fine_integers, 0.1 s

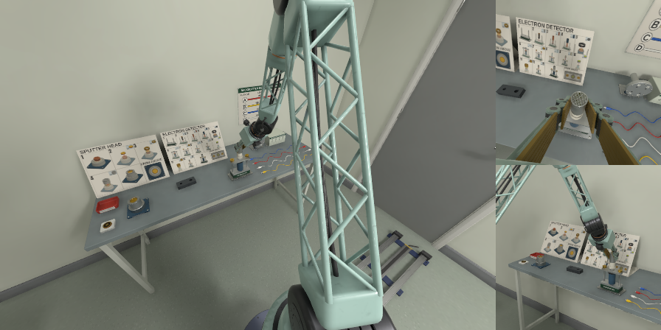R 867 -231 232, 68 7 -73, 10 -99 0, 38. Base. Camera 55 168 776, 69 -39 -61, -49 -87 0
86652,-23067,23210,-28850,-1457,-11388,3828,0,0,0

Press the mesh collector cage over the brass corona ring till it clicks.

86652,-23067,22910,-28869,-1445,-11361,2860,1,0,0
